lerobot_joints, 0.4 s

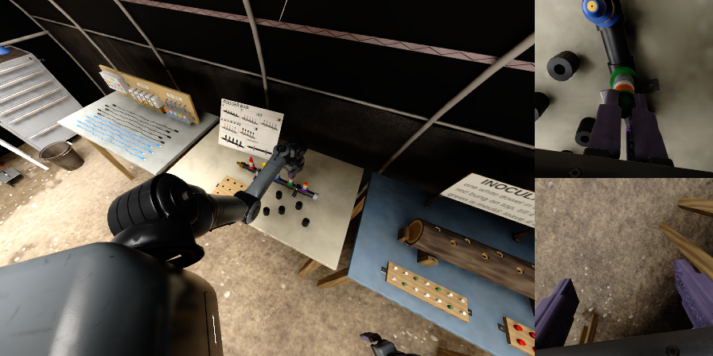R joints 7 -2 -10 92 -2 -99 12, 469 -163 925, 0 0 -100, 0 100 0, 94. L joints 22 15 41 70 -32 -97 -81, 466 569 952, 0 0 -100, 93 35 0, 12. Torso joints 597. Base. Head 73 55. Camera 181 69 1720, 16 55 -82, 96 -29 0
{"right_j1.pos": 7.3, "right_j2.pos": -1.6, "right_j3.pos": -10.4, "right_j4.pos": 91.6, "right_j5.pos": -1.7, "right_j6.pos": -99.1, "right_j7.pos": 12.2, "right_grip.pos": 100, "left_j1.pos": 22.2, "left_j2.pos": 15.5, "left_j3.pos": 41.2, "left_j4.pos": 69.6, "left_j5.pos": -32.0, "left_j6.pos": -97.1, "left_j7.pos": -80.9, "left_grip.pos": 13, "t1.pos": 596.8, "forward.pos": 0.0, "left.pos": 0.0, "turn_left.pos": 0.0, "pan.pos": 73.4, "tilt.pos": 54.9}

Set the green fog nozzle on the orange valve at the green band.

{"right_j1.pos": 7.3, "right_j2.pos": -1.6, "right_j3.pos": -10.4, "right_j4.pos": 91.7, "right_j5.pos": -1.7, "right_j6.pos": -99.2, "right_j7.pos": 12.2, "right_grip.pos": 100, "left_j1.pos": 22.0, "left_j2.pos": 15.4, "left_j3.pos": 41.1, "left_j4.pos": 69.5, "left_j5.pos": -31.9, "left_j6.pos": -96.9, "left_j7.pos": -80.8, "left_grip.pos": 30, "t1.pos": 596.6, "forward.pos": -0.1, "left.pos": 0.1, "turn_left.pos": 0.0, "pan.pos": 73.4, "tilt.pos": 54.9}
